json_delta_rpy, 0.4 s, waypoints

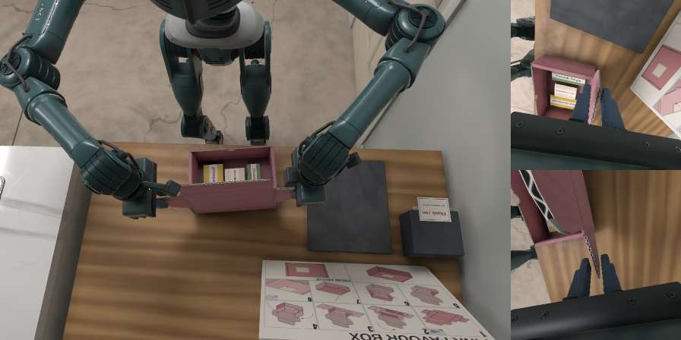R 554 -48 193, -3 15 -99, 99 11 -1, 17. L 521 250 193, 1 -14 -99, 99 11 -1, 17. Base. Camera 724 186 920, -32 -4 -95, -5 100 -3

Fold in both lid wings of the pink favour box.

{"right": {"position": {"x": 0.4, "y": 0.1, "z": 0.6}, "rotation": {"roll": 0.1, "pitch": -0.1, "yaw": 0.0}, "grip": 0.10}, "left": {"position": {"x": 0.6, "y": -0.4, "z": 0.6}, "rotation": {"roll": 0.7, "pitch": -0.1, "yaw": -0.1}, "grip": 0.10}, "base": {"forward": 0.2, "left": 0.0, "turn_left": 0.0}}
